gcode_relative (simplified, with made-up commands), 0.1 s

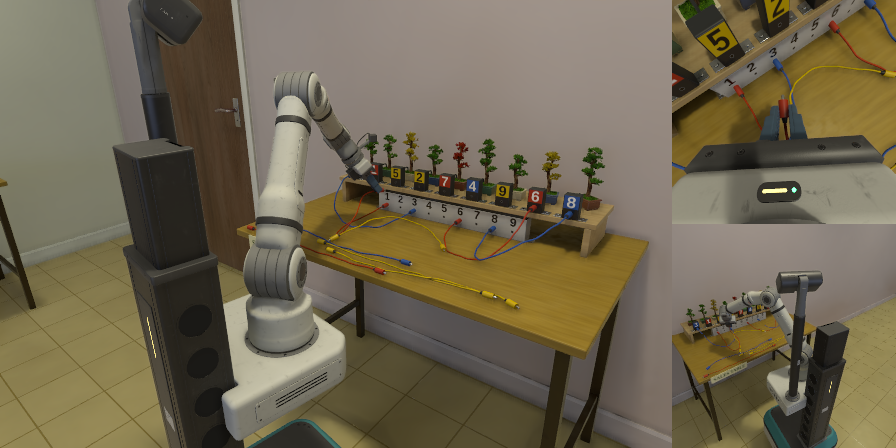R 627 289 131, 54 -22 -81, -35 -94 1, 13. Base. Camera -370 -766 568, 57 74 -36, 78 -63 -4

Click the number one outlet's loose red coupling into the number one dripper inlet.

G91 G1 X3.7 Y16.5 Z1.8 A0.3 B-0.1 C4.1 S0.3
